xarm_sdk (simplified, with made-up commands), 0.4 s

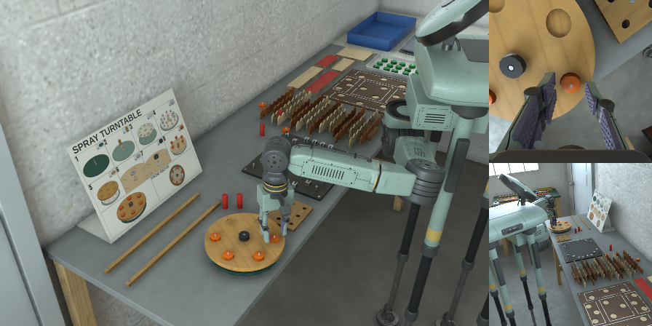R 584 377 75, 0 0 -100, -90 -43 0, 40. Base. Camera 499 1400 992, 13 -82 -56, -99 -15 -1
arm.set_servo_cartesian([584.1, 377.2, 74.8, 179.7, -0.1, -64.3])
arm.set_gripper_position(283)
base.move(0.0, 0.0, 0.0)

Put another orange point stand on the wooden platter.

arm.set_servo_cartesian([588.4, 350.9, 95.9, 179.7, -0.2, -64.2])
